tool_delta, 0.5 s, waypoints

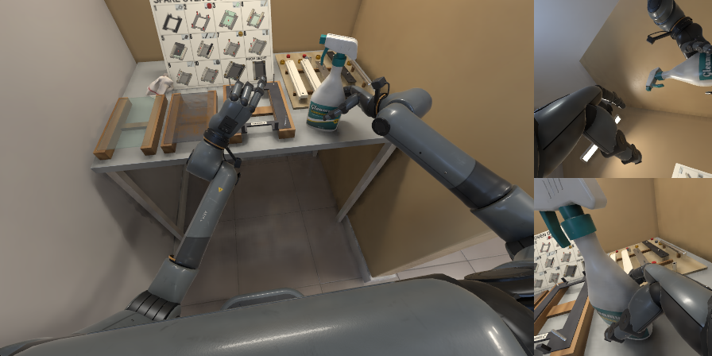R 195 395 549, -78 59 20, 25 0 97, 80, tips 17 -2 124, 28 95 125, 6 95 124, -17 95 121. L -49 295 483, 19 -20 96, -60 75 27, 55, tips 17 2 124, 28 -94 125, 6 -44 75, -13 -40 67. Base. Camera 443, 0 82 57, 100 0 0

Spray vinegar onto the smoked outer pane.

R500500500500500500484t500508500i500492500m500490500r500490500 L500500500500500500499t500500500i500500500m500501500r500500500 B500500500
